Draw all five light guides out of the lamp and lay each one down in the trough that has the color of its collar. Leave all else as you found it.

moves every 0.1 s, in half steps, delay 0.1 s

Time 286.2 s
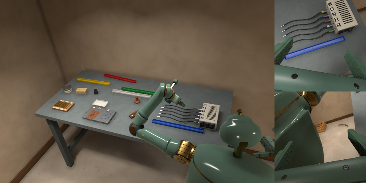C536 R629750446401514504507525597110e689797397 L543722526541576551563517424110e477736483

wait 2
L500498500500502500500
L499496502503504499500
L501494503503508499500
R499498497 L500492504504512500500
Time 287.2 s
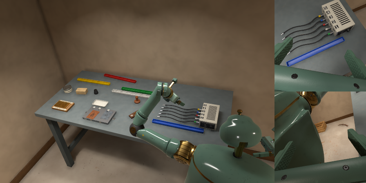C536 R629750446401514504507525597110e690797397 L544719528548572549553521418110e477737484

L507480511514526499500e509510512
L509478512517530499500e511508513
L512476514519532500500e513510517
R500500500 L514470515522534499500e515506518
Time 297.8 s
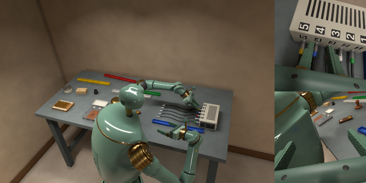C536 R519750497425514565566525571110e535797422 L592779573567569472461500408027e487745612

hold
hold
L503522502
L507546504500498500500
L507556504
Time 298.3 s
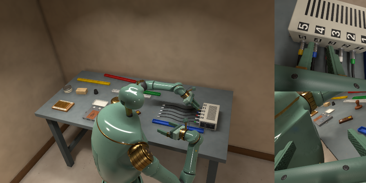C536 R519750497425514565566525571110e535797422 L592781573567568471461500408027e487747612

L505548503
L501536503
L498524499
L498510499
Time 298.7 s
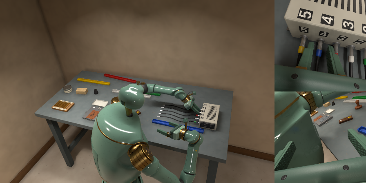C536 R519750497425514565566525571110e535797422 L594792573567568472462500408027e488752611

hold
hold
L498500499500500500473
hold
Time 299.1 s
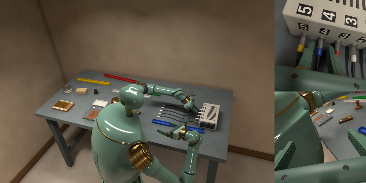C536 R519750497425514565566525571110e535797422 L594793573567568472462500408027e487753610

hold
L498498499
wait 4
L498496499
L497496498
hold
L497496498499500497500
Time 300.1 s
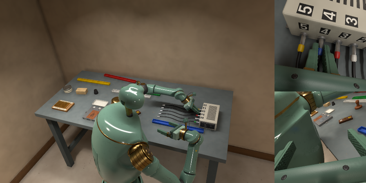C536 R519750497425514565566525571110e535797422 L594793573567569472462500408010e487753610

hold
hold
L490496501
L484496504
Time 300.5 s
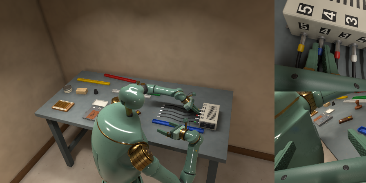C536 R519750498425514565566525571110e535797422 L594793573568568472462500407010e487753611

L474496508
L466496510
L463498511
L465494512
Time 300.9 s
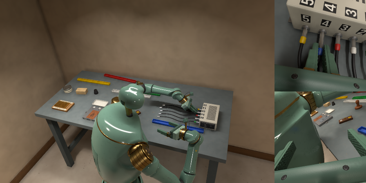C536 R519750497425514565566525571110e535797422 L589793575568568472462500407011e483753613

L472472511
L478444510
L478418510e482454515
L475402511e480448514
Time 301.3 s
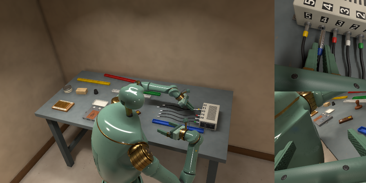C536 R519750497425513565566525571110e535797422 L583785578568568472462500407012e477750617

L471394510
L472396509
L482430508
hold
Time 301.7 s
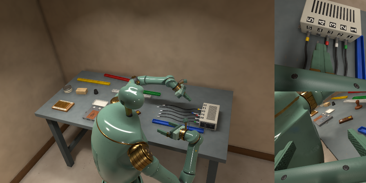C536 R519750497425514565566525571110e535797422 L577764580568567472462500407000e473740619

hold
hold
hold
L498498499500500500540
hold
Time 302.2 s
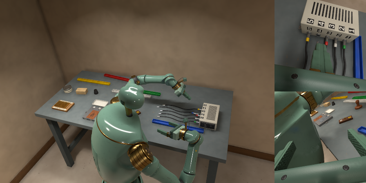C536 R519750497425514565566525571110e535797422 L577763580568568472462500408000e472739619

hold
hold
hold
hold
L504524498500502500496
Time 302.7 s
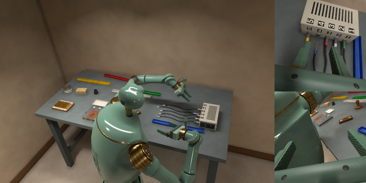C536 R519750497425514565566525571110e535797422 L577763580568568472462500408040e472739619

L512550495500502500490
L518578492500504500500
L521592489500506500497
L517580491
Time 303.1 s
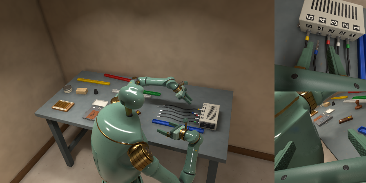C536 R519750497425514565566525571110e535797422 L579773579567568471460500408030e474743619

L512556495500502500500
L505528496
L501508498
L498500499
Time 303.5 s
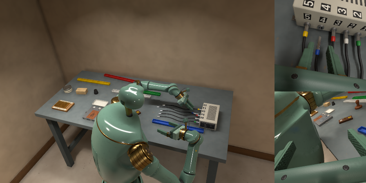C536 R519750497425514565566525571110e535797422 L582786578566568469458500409027e477749617

hold
L500502500
L505518496500496500500
L509534493500494500500
L510540494500494500500
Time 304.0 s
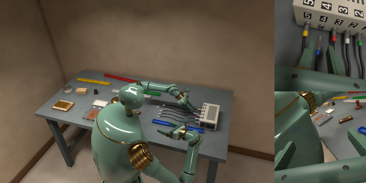C536 R519750497425514565566525571110e535797422 L583788578567568470459500409027e477750617

L507540497500494500500
L503530499
L500518500
L498506499
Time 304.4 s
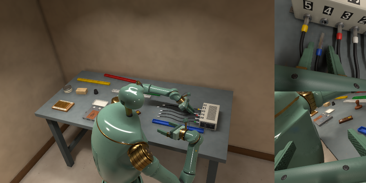C536 R519750497425514565566525571110e535797422 L585796577568568472462500407027e479754615

L498502499
hold
L498500499502500501473
hold
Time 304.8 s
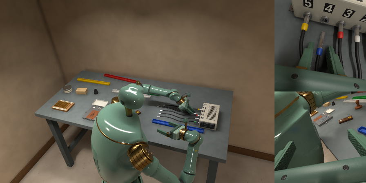C536 R519750497425514565566525571110e535797422 L585797577568568472462500407027e479754615

L499500497
hold
hold
hold
L493472503
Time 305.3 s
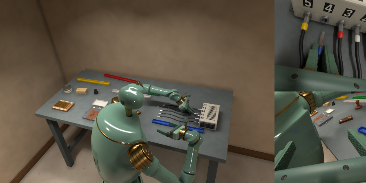C536 R519750497425514565566525571110e535797422 L584797577567569473463500407011e479754615

L485442505
L476412509
L472398511e475450518
L472390511e476446516
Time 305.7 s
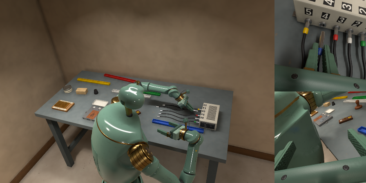C536 R519750497425514565566525571110e535797422 L582787578568568473463500407011e476750617

L471390510e479450511
L472394509e478456510
L473398510
L476412509
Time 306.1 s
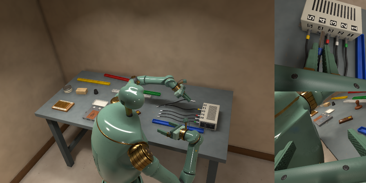C536 R519750497425513565566525571110e535797422 L576764580568568473463500407011e471739620

L480422507
L482436503
L485444498501500498500
L483450490504500498500
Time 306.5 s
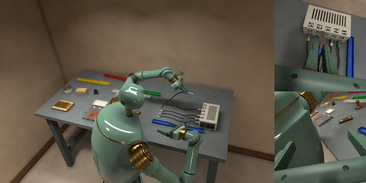C536 R519750497425514565566525571110e535797422 L571747582568568473463500407011e469732620

L482450480505500499500
L479452469507500497500
L476454458507500497500
L475458448509500496500
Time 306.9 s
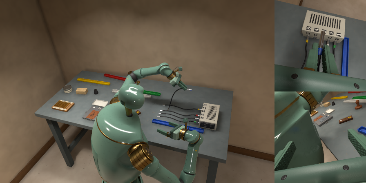C536 R519750497425514565566525571110e535797422 L568737578569568475463504407011e469728620

L474462438512500495500
L476474430513500494500
L478486427513500494500
L480496428512502495500
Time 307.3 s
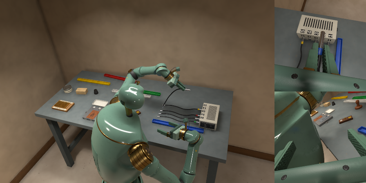C536 R519750497425514565566525571110e535797422 L563730565572567481463513408011e472722618

L484498430512502495500
L484498437512500495500e529468475
L486498445509500496500e523468477
L489498456507500497500
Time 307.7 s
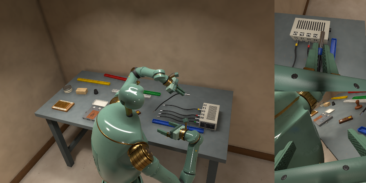C536 R519750497425514565566525571110e535797422 L559729551574566487464522410011e478716613

L492500467505500499500
L493500477
L495498485503502499500
L497498493
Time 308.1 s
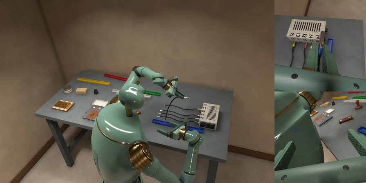C536 R519750497425514565566525571110e535797422 L557729543575566489464527411011e482712610

hold
hold
L498498499
hold
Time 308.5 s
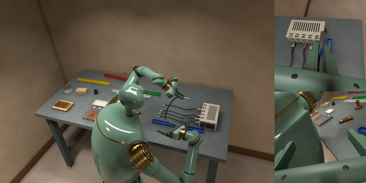C536 R519750497425514565566525571110e535797422 L557729542575565489463527411011e482711609

hold
hold
hold
hold
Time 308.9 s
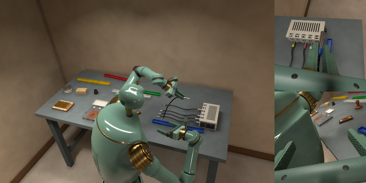C536 R519750497425514565566525571110e535797422 L557729542575565489463527411011e482711609

hold
hold
hold
hold
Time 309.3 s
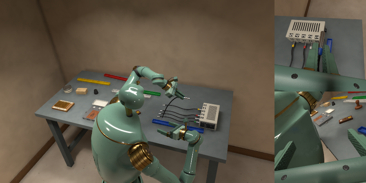C536 R519750497425514565566525571110e535797422 L557729542575565489463527411011e482711609

hold
hold
hold
hold
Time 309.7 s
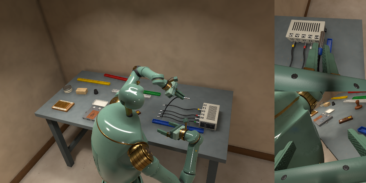C536 R519750497425514565566525571110e535797422 L557729542575566489463527411011e482711609

hold
hold
hold
hold
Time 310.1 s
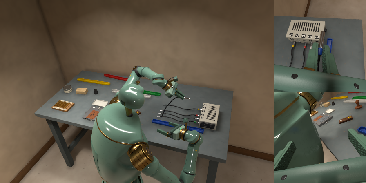C536 R519750497425514565566525571110e535797422 L557729542575566489463527411011e482711609

hold
hold
hold
hold
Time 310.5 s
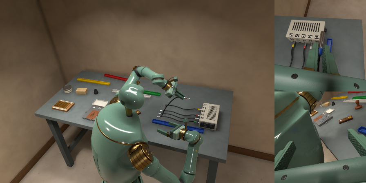C536 R519750497425514565566525571110e535797422 L557729542575566489463527411011e482711609

hold
hold
hold
hold
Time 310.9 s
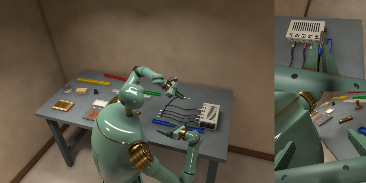C536 R519750497425514565566525571110e535797422 L557729542575566489463527411011e482711609

hold
hold
hold
hold
L498520499501498498500
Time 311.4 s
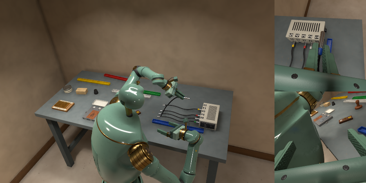C536 R519750497425514565566525571110e535797422 L557729542575566489463527411011e482711609

L498542499
L500556500
L507562497499500502500
L528564484496500502500
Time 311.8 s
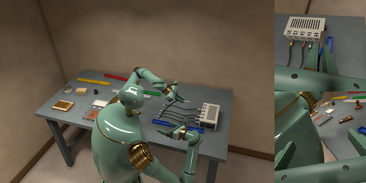C536 R519750497425514565566525571110e535797422 L558738542575565490464528411011e483715610

L551562470493500503500
L560568466491500504500
L556576468488500505500
L548586475484500504500
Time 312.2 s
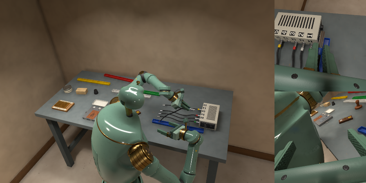C536 R519750497425514565566525571110e535797422 L568753536573567487464522409011e491723607

L541592478481500505500
L530594485483500506500
L522594490485500505500e506564494
L513590494488500505500e499558497
